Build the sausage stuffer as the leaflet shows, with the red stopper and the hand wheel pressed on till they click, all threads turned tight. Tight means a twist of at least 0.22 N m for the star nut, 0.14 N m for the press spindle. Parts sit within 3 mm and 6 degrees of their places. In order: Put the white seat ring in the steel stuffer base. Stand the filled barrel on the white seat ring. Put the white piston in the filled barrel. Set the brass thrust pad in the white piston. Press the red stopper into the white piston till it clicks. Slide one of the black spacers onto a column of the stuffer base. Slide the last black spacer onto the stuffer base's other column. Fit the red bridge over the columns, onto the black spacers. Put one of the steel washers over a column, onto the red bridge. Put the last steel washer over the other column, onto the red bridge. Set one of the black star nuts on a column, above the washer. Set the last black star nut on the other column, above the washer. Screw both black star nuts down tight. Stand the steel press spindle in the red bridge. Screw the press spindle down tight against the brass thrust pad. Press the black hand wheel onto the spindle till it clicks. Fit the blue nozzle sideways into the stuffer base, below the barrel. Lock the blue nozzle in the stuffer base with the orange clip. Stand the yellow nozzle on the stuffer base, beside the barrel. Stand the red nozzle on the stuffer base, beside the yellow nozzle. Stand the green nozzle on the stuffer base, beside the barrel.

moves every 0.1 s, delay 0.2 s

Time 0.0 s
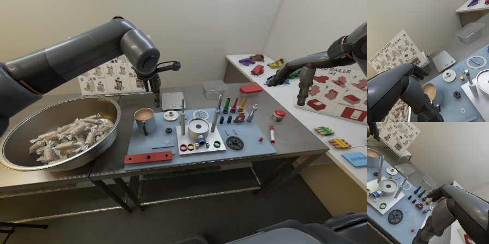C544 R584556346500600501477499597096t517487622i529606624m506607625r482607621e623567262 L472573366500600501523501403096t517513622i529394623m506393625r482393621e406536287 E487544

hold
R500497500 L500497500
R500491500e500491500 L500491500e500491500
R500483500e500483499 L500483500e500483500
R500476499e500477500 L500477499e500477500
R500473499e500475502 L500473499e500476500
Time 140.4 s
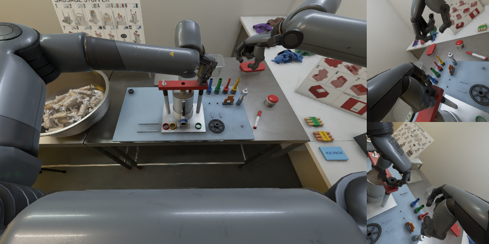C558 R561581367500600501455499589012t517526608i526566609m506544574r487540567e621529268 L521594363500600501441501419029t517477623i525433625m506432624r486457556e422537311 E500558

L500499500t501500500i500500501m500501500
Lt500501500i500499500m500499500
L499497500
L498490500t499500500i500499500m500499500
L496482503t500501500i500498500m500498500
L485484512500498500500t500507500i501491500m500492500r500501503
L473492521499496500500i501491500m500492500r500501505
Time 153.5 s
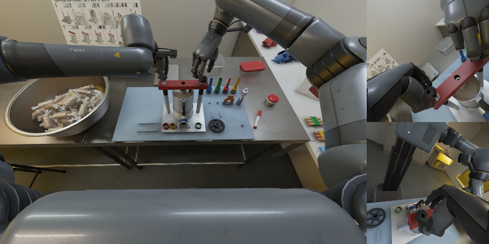C558 R521588363500600500431500428046t517515624i526579625m506578624r487540567e583543310 L479588364500600500488500401027t517477623i525434625m506433624r486458556e396533294 E500558

L500499500
hold
hold
L500501501
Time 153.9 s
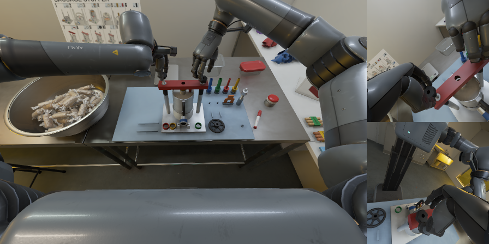C558 R521588363500600500431500428046t517515624i526579625m506578624r487540567e583543310 L479587364500600500488500401027t517477623i525434625m506433624r486458556e396532294 E500558

L500502501
L500504500
L500505500
L500505500
L499504500
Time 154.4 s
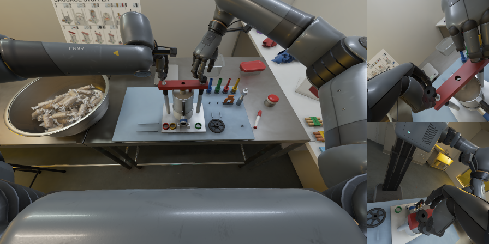C558 R521588363500600500431500428046t517515624i526579625m506578624r487540567e583543310 L479588364500600500488500401027t517477623i525434625m506433624r486458556e396533294 E500558

L500500500
hold
L500500500
hold
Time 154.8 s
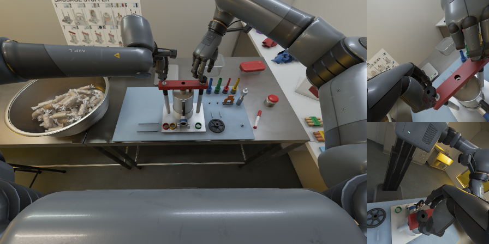C558 R521588363500600500431500428046t517515624i526579625m506578624r487540567e583543310 L479589364500600500488500401027t517477623i525434625m506433624r486458556e396533294 E500558

hold
hold
L500497500
L500494500
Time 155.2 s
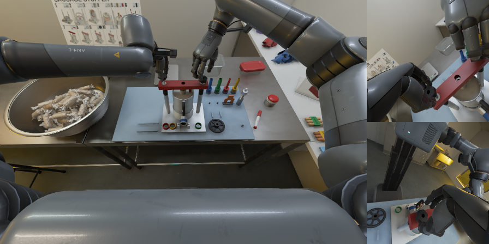C558 R521588363500600500431500428046t517515624i526579625m506578624r487540567e583543310 L478589364500600500488500401027t517477623i525434625m506433624r486458556e396533294 E500558

L500494500
hold
hold
hold
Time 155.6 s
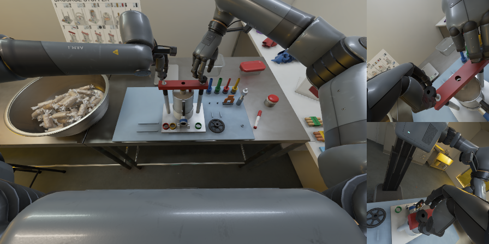C558 R521588363500600500431500428046t517515624i526579625m506578624r487540567e583543310 L478587364500600500488500401027t517477623i525434625m506433624r486458556e396533294 E500558

L500501500
L500502499
L500503499
L500504499
L500505499
L500505499
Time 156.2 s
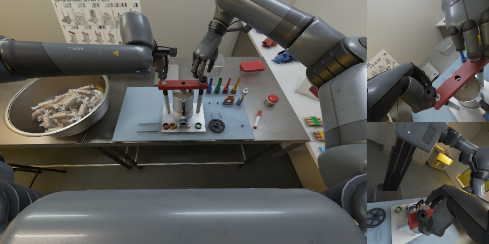C558 R521588363500600500431500428046t517515624i526579625m506578624r487540567e583543310 L478588364500600500488500401027t517477623i525434625m506433624r486458556e395533294 E500558

L500504500
L500500500
hold
hold
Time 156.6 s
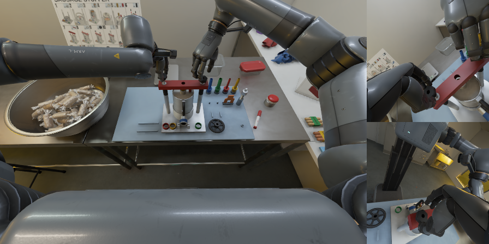C558 R521588363500600500431500428046t517515624i526579625m506578624r487540567e583543310 L478589364500600501488501401027t517477623i525434625m506433624r486458556e395534294 E500558

L500500500
hold
hold
L500499499
L501498498
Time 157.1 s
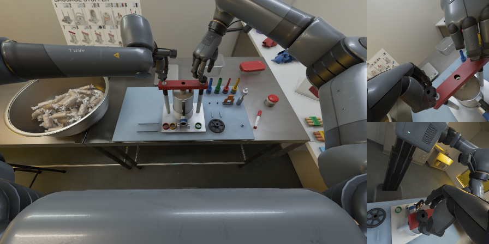C558 R521588363500600500431500428046t517515624i526579625m506578624r487540567e583543310 L478589364500600500488500401027t517477623i525434625m506433624r486458556e395534294 E500558

L501498498
L501500499
L501502499
L500504499
